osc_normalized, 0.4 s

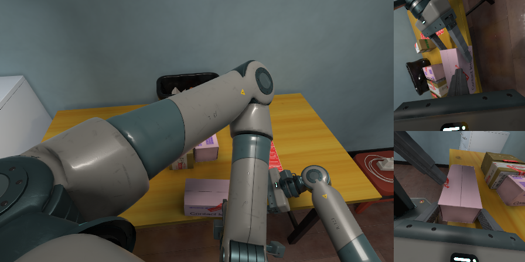R 464 168 39, -49 69 -53, 82 58 -1, 94. L 396 161 98, 57 42 -71, -57 -42 -71, 0. Camera 120 51 711, 55 44 -71, 62 -78 0

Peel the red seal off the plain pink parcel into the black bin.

[0.017, 0.002, 0.035, -0.108, 0.152, -0.018, 0.16, -0.011, 0.001, 0.072, -0.104, -0.137, 0.073, 0.53]
